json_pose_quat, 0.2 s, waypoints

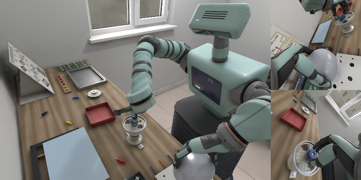R 504 17 126, 0 0 -100, -31 -95 0, 31, tips 13 17 104, 18 61 105, 4 61 105. L 448 299 193, 0 0 -100, -91 41 0, 81, tips 13 13 102, 18 -89 104, 3 -89 105. Base. Camera 696 475 591, -33 -77 -54, -92 39 0
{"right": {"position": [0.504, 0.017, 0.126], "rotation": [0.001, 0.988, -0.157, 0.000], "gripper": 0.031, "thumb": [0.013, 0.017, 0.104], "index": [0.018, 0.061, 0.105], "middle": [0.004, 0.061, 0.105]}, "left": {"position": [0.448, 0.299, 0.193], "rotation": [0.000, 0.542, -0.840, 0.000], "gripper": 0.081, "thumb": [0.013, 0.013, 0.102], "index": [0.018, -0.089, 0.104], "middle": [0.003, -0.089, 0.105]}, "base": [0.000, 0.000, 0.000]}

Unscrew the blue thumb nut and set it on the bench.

{"right": {"position": [0.504, 0.017, 0.125], "rotation": [0.001, 0.933, -0.359, 0.000], "gripper": 0.022, "thumb": [0.012, 0.022, 0.104], "index": [0.018, 0.057, 0.105], "middle": [0.004, 0.056, 0.105]}, "left": {"position": [0.449, 0.299, 0.192], "rotation": [-0.003, 0.545, -0.839, 0.000], "gripper": 0.074, "thumb": [0.012, -0.007, 0.105], "index": [0.016, -0.061, 0.106], "middle": [0.005, -0.077, 0.105]}}
